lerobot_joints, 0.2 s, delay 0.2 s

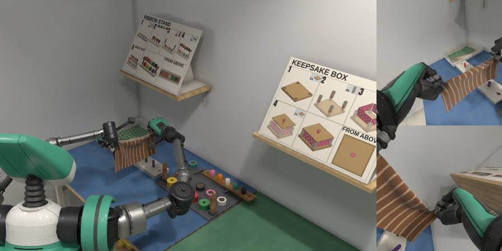R joints 96 57 -63 71 121 -32 -54, 768 -307 221, 64 26 -73, 54 52 66, 0, tips 15 44 123, 20 56 126, 3 54 124, -13 50 122, -28 52 109. L joints 127 -13 -89 60 56 -95 110, 633 -155 229, 33 -15 -93, -79 -59 -19, 0, tips 17 -43 122, 21 -57 125, 4 -54 124, -13 -51 122, -27 -53 109. Torso joints 113. Base. Camera -922 -493 1165, 88 1 -47, 2 -100 1
{"right_j1.pos": 95.8, "right_j2.pos": 57.3, "right_j3.pos": -62.9, "right_j4.pos": 70.6, "right_j5.pos": 121.1, "right_j6.pos": -32.2, "right_j7.pos": -53.7, "right_grip.pos": 0, "right_thumb_x.pos": 15.1, "right_thumb_y.pos": 44.0, "right_thumb_z.pos": 122.6, "right_index_x.pos": 20.5, "right_index_y.pos": 56.2, "right_index_z.pos": 125.5, "right_middle_x.pos": 3.5, "right_middle_y.pos": 54.3, "right_middle_z.pos": 124.4, "right_ring_x.pos": -12.7, "right_ring_y.pos": 50.0, "right_ring_z.pos": 121.5, "right_little_x.pos": -27.8, "right_little_y.pos": 52.2, "right_little_z.pos": 108.9, "left_j1.pos": 126.8, "left_j2.pos": -12.6, "left_j3.pos": -89.0, "left_j4.pos": 60.2, "left_j5.pos": 56.4, "left_j6.pos": -95.3, "left_j7.pos": 109.8, "left_grip.pos": 0, "left_thumb_x.pos": 16.8, "left_thumb_y.pos": -43.4, "left_thumb_z.pos": 121.9, "left_index_x.pos": 20.7, "left_index_y.pos": -57.2, "left_index_z.pos": 125.1, "left_middle_x.pos": 3.8, "left_middle_y.pos": -54.1, "left_middle_z.pos": 124.2, "left_ring_x.pos": -12.7, "left_ring_y.pos": -51.2, "left_ring_z.pos": 121.8, "left_little_x.pos": -27.2, "left_little_y.pos": -52.9, "left_little_z.pos": 109.2, "t1.pos": 113.1, "forward.pos": 0.0, "left.pos": 0.0, "turn_left.pos": 0.0}

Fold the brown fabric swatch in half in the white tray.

{"right_j1.pos": 95.8, "right_j2.pos": 57.1, "right_j3.pos": -63.0, "right_j4.pos": 70.4, "right_j5.pos": 121.0, "right_j6.pos": -32.2, "right_j7.pos": -53.6, "right_grip.pos": 0, "right_thumb_x.pos": 16.8, "right_thumb_y.pos": 57.3, "right_thumb_z.pos": 117.3, "right_index_x.pos": 19.8, "right_index_y.pos": 44.2, "right_index_z.pos": 120.7, "right_middle_x.pos": 4.0, "right_middle_y.pos": 51.4, "right_middle_z.pos": 123.4, "right_ring_x.pos": -12.7, "right_ring_y.pos": 50.0, "right_ring_z.pos": 121.5, "right_little_x.pos": -27.7, "right_little_y.pos": 52.1, "right_little_z.pos": 108.9, "left_j1.pos": 126.8, "left_j2.pos": -12.4, "left_j3.pos": -89.0, "left_j4.pos": 60.3, "left_j5.pos": 56.4, "left_j6.pos": -95.2, "left_j7.pos": 109.7, "left_grip.pos": 0, "left_thumb_x.pos": 16.6, "left_thumb_y.pos": -55.3, "left_thumb_z.pos": 116.8, "left_index_x.pos": 20.3, "left_index_y.pos": -47.4, "left_index_z.pos": 121.4, "left_middle_x.pos": 4.2, "left_middle_y.pos": -50.4, "left_middle_z.pos": 122.5, "left_ring_x.pos": -12.7, "left_ring_y.pos": -51.1, "left_ring_z.pos": 121.8, "left_little_x.pos": -27.1, "left_little_y.pos": -52.9, "left_little_z.pos": 109.2, "t1.pos": 113.1, "forward.pos": 41.7, "left.pos": 5.8, "turn_left.pos": 0.0}
